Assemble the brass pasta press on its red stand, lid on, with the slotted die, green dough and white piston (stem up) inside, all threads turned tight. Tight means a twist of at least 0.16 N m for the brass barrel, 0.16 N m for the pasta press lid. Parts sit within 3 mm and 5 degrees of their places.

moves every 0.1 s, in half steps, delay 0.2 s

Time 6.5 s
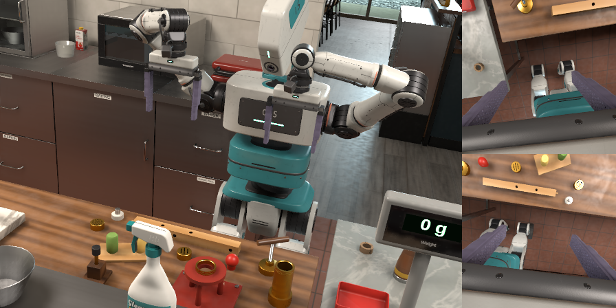C525 R469638599500600500404500529128e440590665 L556653592500600500404500529128e629598582

hold
R500494500 L500494500
R500480500e500482500 L500480500e500482500
R500464500e500464500 L500464500e500464500
R500456500e500456500 L500456500e500456500
R500458500e500458500 L500458500e500458500
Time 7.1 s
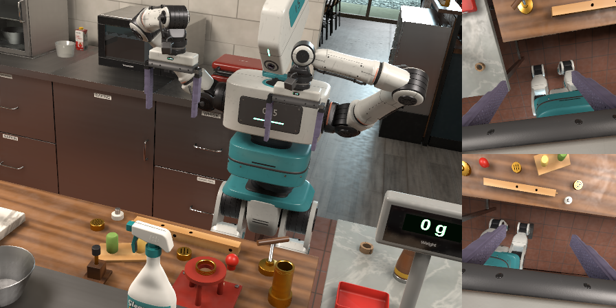C525 R469633599500600500404500529128e440586665 L556648592500600500404500529128e629594582

R500464500e497460501 L500466500e501460498
R500480500e497474501 L500480500e501474498
hold
L500500500
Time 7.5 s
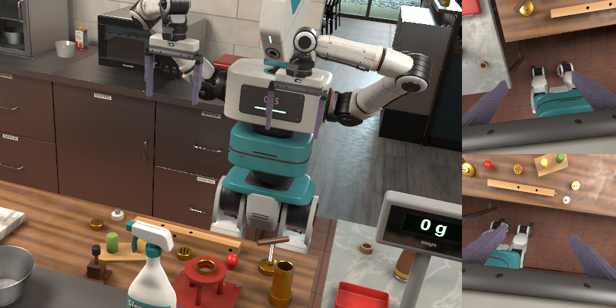C525 R469626599500600500404500529128e440578665 L556641592500600500404500529128e629586582

hold
hold
hold
B500500497
B501500488
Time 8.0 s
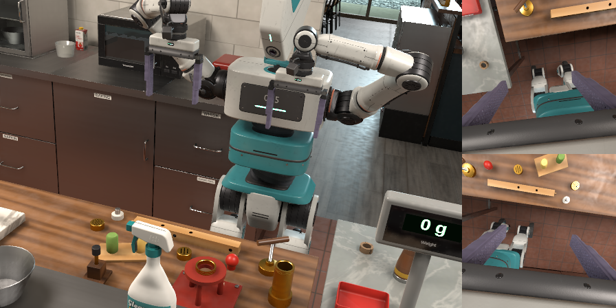C525 R469626599500600500404500529128e440578665 L556641592500600500404500529128e629586582

B502500475
B503500463
B503500452
R499500502 L498500499 B504500443
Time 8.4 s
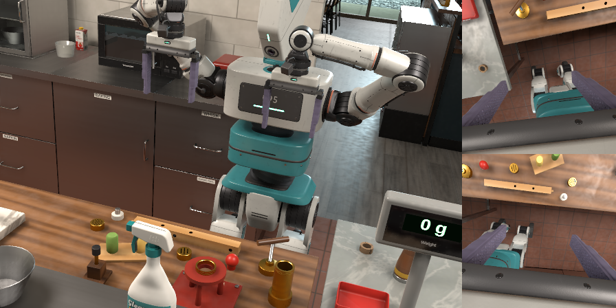C525 R464626604500600500406500535128e439578672 L550641592500600500406500535128e623586576

B505500436
R499500502 B505499430
B505499426
B505500425
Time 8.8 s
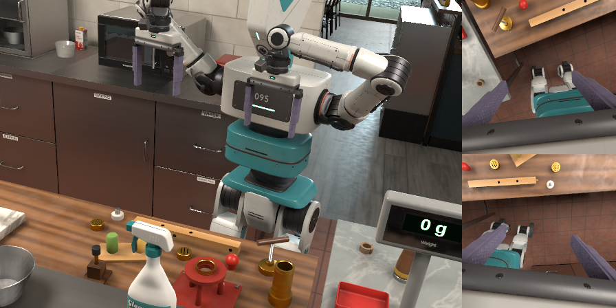C525 R451626624500600500417500555128e441578693 L532641592500600500416500555128e603586563

B505500426
B505500428
B505500433
L499500502 B504499439
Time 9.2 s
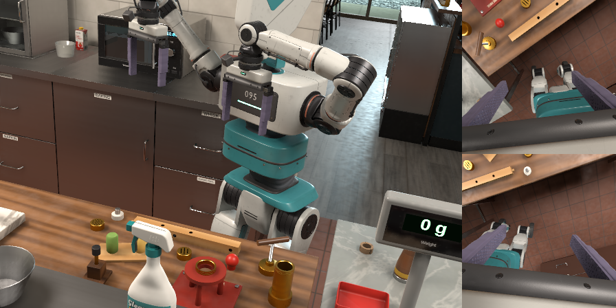C525 R443626646500600500431500573128e449578716 L515641597500600500431500572128e577586552

R500500500 B504499447
B503500457
B502500469
R502500496 L503500497 B501500481
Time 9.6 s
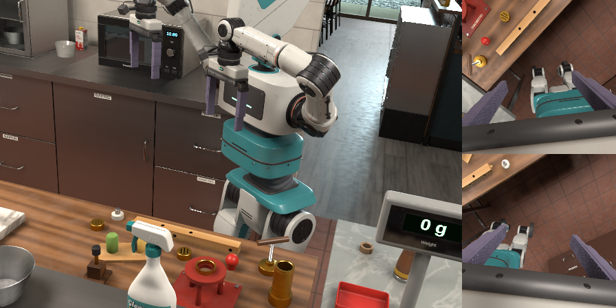C525 R440626661500600500442500581128e458578731 L504641602500600500442500581128e556586549

B501500492
hold
hold
hold
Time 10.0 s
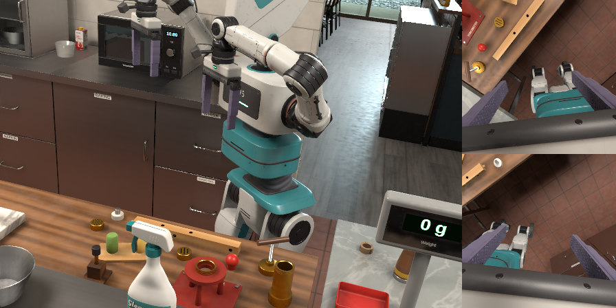C525 R439626664500600500445500583128e460578734 L502641603500600500445500583128e552586548

hold
L498510490500496500460
L493522475500488500460
L487542455500480500460
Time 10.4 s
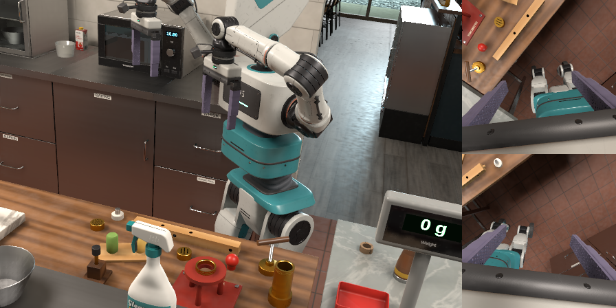C525 R439626664500600500445500583128e460578734 L502642602500600500443500582128e552587548

L482560437500472500500
L477572424500464500461e521538468
L473578418500462500500e522540470
L474580416500460500500e519542471
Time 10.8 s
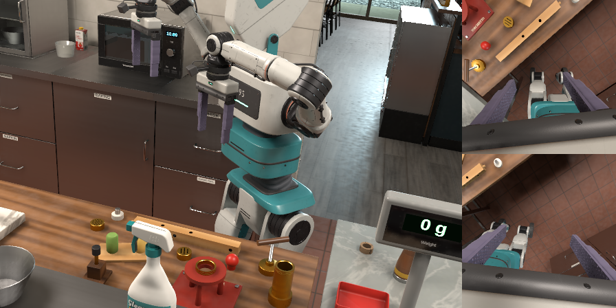C525 R439626664500600500445500583128e460578734 L498656587500600501425500566077e556594541

L475580414497460501500
L475580414497460501500
L475580414499460502500
L474580416499460502500
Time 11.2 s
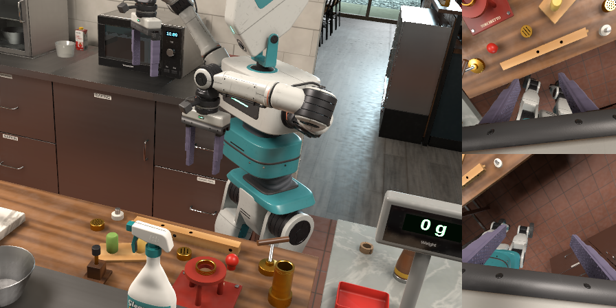C525 R439626664500600500445500583128e460578734 L492674568500600501409500540077e559604536

L475582419497462501500e499534488
L478592431497462501500e493532490
L481600444499460502500e489538491
L488600464499462502500e485536494
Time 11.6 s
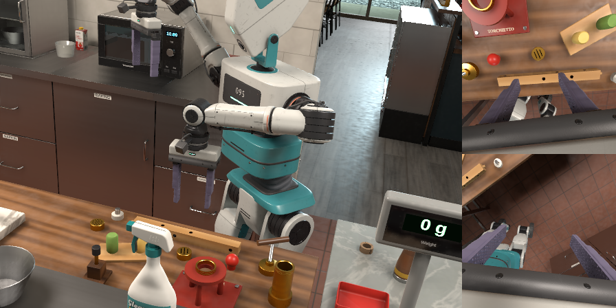C525 R439626664500600500445500583128e460578734 L487694552500600500401500511077e559612532

L493594482499468502500
L495568496499478502500
L500540500500486500500
L499518502
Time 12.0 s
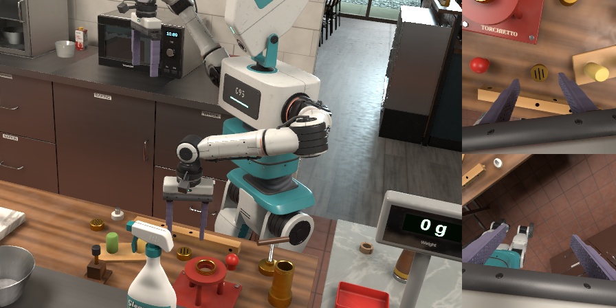C525 R439626664500600500445500583128e460578734 L486712548500600500401500490077e556620531

L499506502499498502500
hold
hold
L498514499500500500478
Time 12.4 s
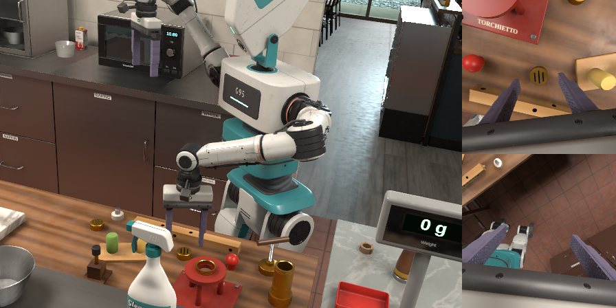C525 R439626664500600500445500583128e460578734 L486713548500600500401500488077e555621531

L499530497
L500534500
L500528500
L500514500
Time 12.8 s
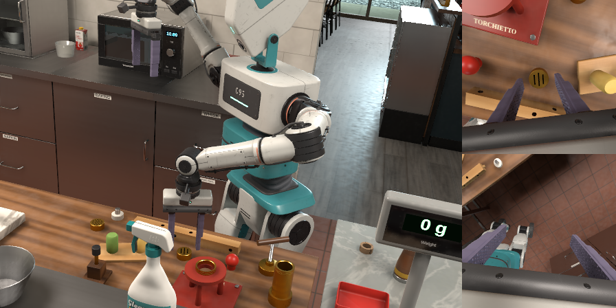C525 R439626664500600500445500583128e460578734 L486718548500600500401500488055e554623531

L500504500
hold
L500500500500500500460
L500500500500500500460
L500500500500500500460
hold
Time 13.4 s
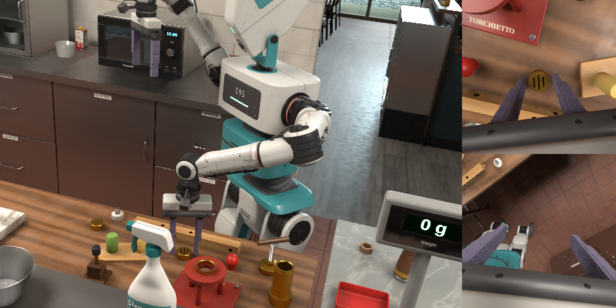C525 R439626664500600500445500583128e460578734 L486720548500600500401500488049e554624531

L500500500500500500460
hold
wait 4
L500486500
L500466500
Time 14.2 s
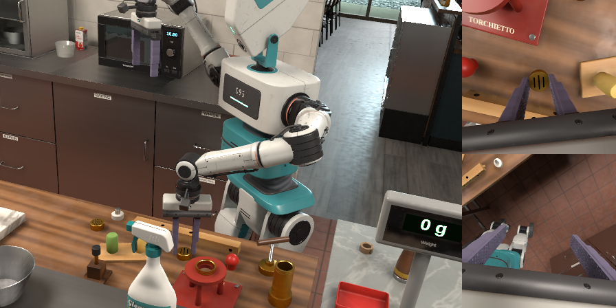C525 R439626664500600500445500583128e460578734 L486720548500600500401500488039e554624531

L500432500
L502404495e518458504
L509394475
L517400453
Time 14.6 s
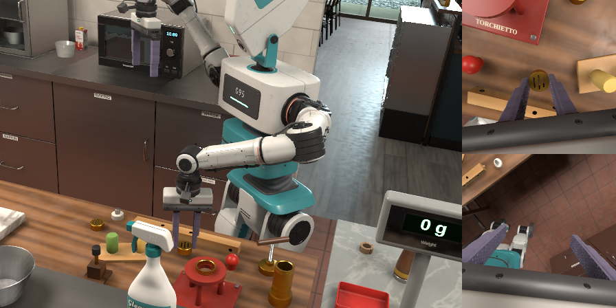C525 R439626664500600500445500583128e460578734 L486709548499600500401499488039e557618531

L529428425
L539456403
L544480391e544506495
L542494390e532508497
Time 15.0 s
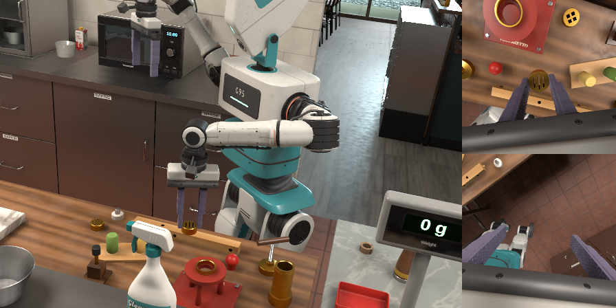C525 R439626664500600500445500583128e460578734 L491691535500600500401500488039e568616531

L536504404e523512497
L530510423e512512497
L518518455
L508524482498500499500
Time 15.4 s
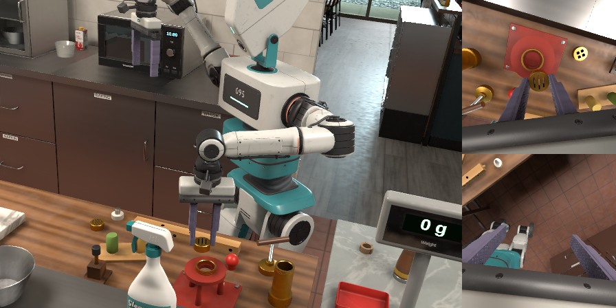C525 R439626664500600500445500583128e460578734 L500690513500600501401500488039e573618530

L502518495
hold
hold
hold
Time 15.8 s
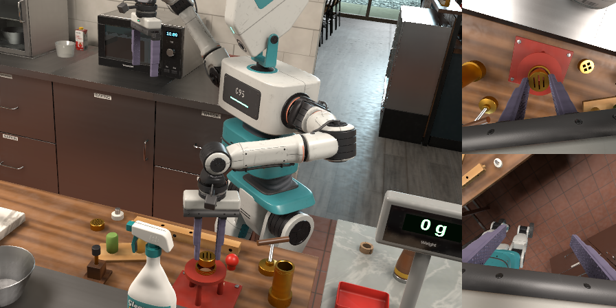C525 R439626664500600500445500583128e460578734 L502694508500600500401500488039e574619530

L498500499
L498506499
L498510499
L500510500
L500508500
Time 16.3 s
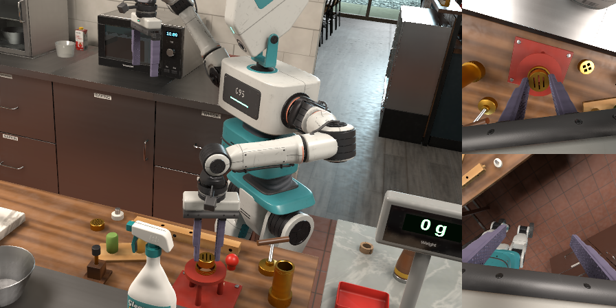C525 R439626664500600500445500583128e460578734 L502696508500600500401500488039e573620529

L502510501
L500512500
L500510500
hold
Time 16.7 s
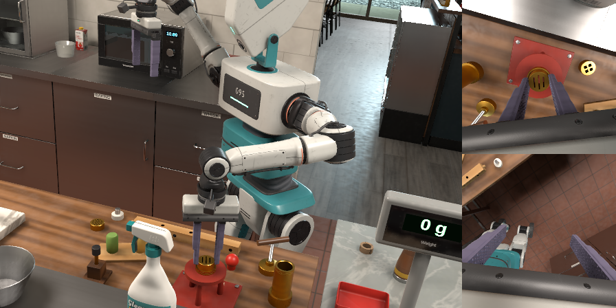C525 R439626664500600500445500583128e460578734 L502698508500600500401500488039e573621529

L500500500500500500517
hold
hold
hold
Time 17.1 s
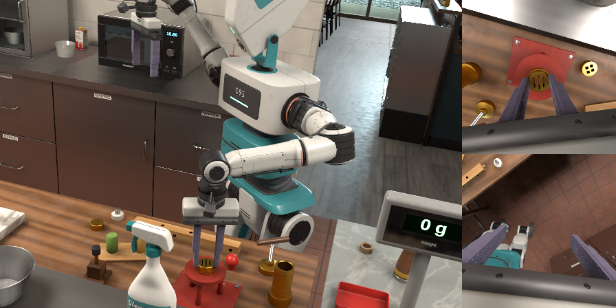C525 R439626664500600500445500583128e460578734 L502699508500600500401500488039e573621529

hold
hold
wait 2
L497484503500494500500
L490468507500484500510
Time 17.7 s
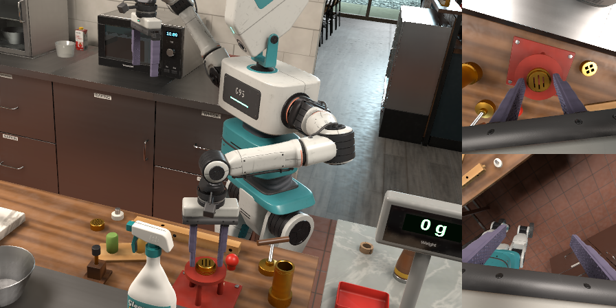C525 R439626664500600500445500583128e460578734 L502699508500600500401500488056e573621529

L468466518500474500500
L443474534500466500500
L413486549500458500500e424478512
L395498559500450500500e402480520
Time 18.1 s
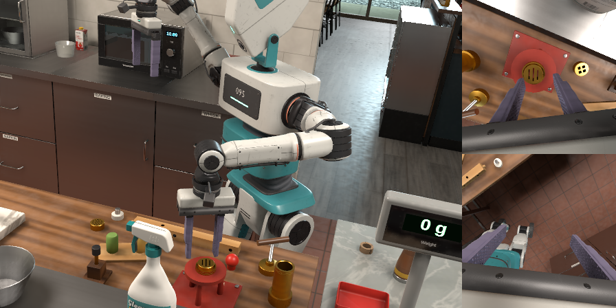C525 R440626664500600500445500583128e460578734 L495692512500600500405500470066e567618530

L388504564500446500500e391488528
L388504566500446500500
L388502564499446502500
L388504564499446502500
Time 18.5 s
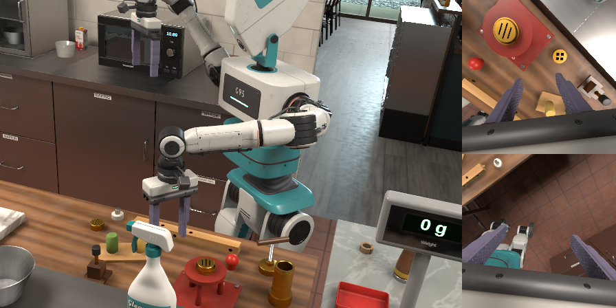C525 R439626664500600500445500583128e460578734 L467692528501600500427501432066e544615536

L387504563499446502500
L389506562499446502500
L409520552499452502500
L434536536499462502500
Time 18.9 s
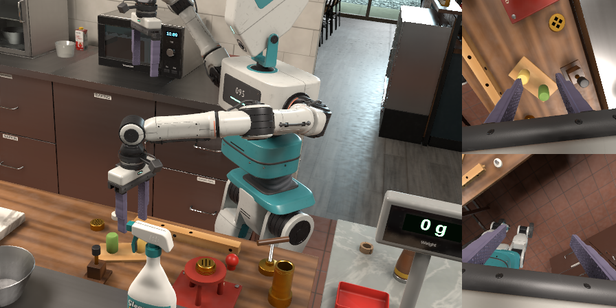C525 R439626664500600500445500583128e460578734 L446693540501600500456501410066e519619551

L464542517499472502500
L487538505497480501500
L496522498
hold
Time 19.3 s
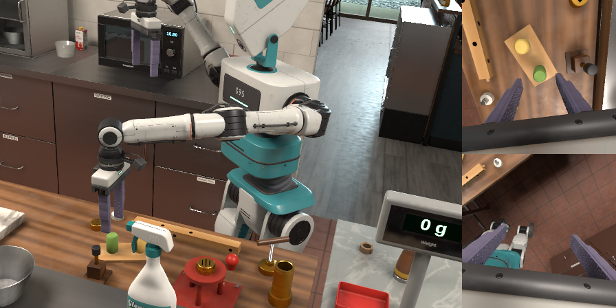C525 R439626664500600500445500583128e460578734 L437702545501600500479500402066e509627561

hold
hold
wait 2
L501498498
hold
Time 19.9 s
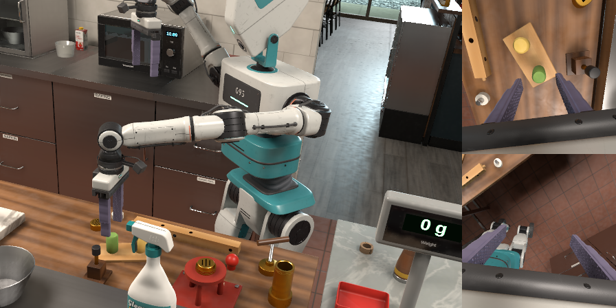C525 R439626664500600500445500583128e460578734 L436702545500600500479500402066e509627561

L501500498
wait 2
L500514500502500501480
L502528501
L500544500
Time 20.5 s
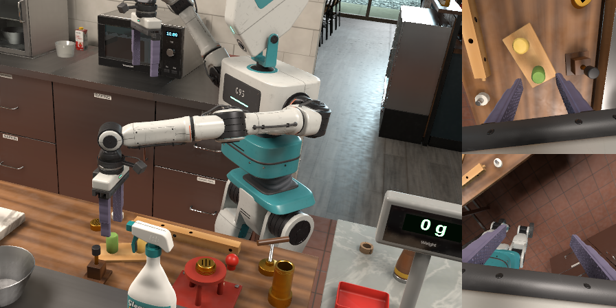C525 R439626664500600500445500583128e460578734 L437703545500600500479500402066e510628561

L500552500
L499544502
L499528502
L500512500
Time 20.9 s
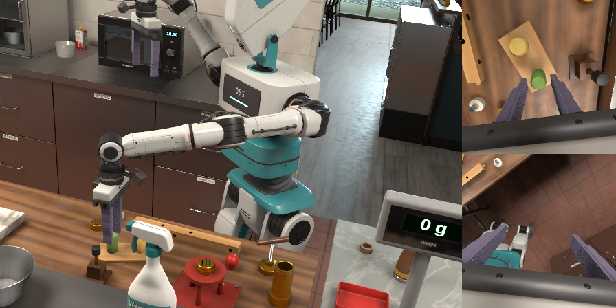C525 R439626664500600500445500583128e460578734 L437712545500600500479500402046e509633561

hold
hold
L500500500500500500480
hold
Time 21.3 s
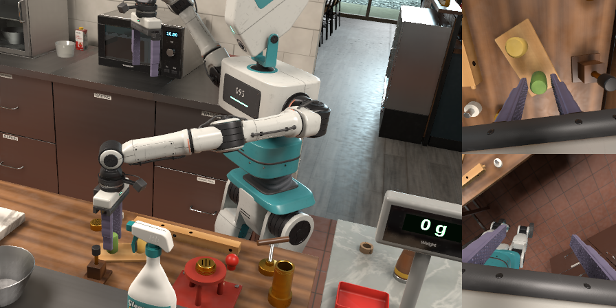C525 R439626664500600500445500583128e460578734 L437715545500600500479500402046e509634561

hold
hold
hold
hold
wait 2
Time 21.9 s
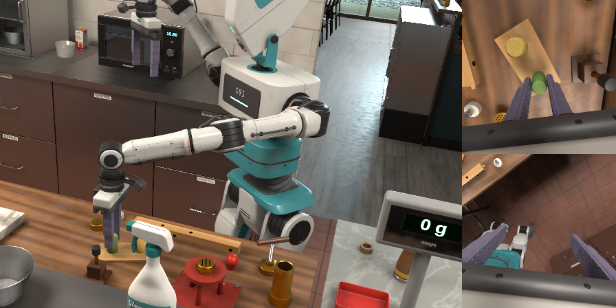C525 R439626664500600500445500583128e460578734 L437715545500600500479500402028e509634561

L500484500
L500464500
L503432499
L511406496
